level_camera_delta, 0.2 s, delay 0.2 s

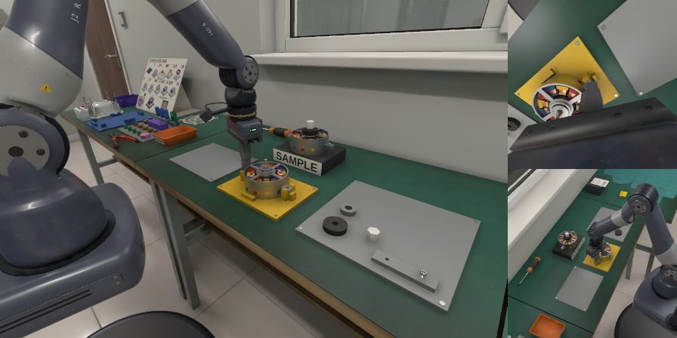R -36 291 607, 0 100 0, -43 0 90, 0. Base. Camera 343, -2 45 89, 100 6 0

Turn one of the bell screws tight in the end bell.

R505502501500608500501
